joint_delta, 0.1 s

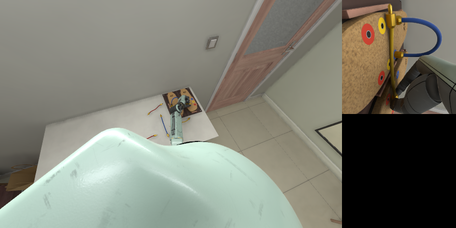R joints -42 13 73 -45 -38 -10, 631 330 866, 67 -41 -62, 52 85 1, 2, tips 20 41 149, 21 72 152, 8 53 89, -14 49 80. Torso joints 758. Base. Head 43 60. Camera 79 45 1721, 37 34 -87, 68 -74 0

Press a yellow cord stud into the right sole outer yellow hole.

R500500498501499499498t502519493i504478492m500500496r500500496 B500500500
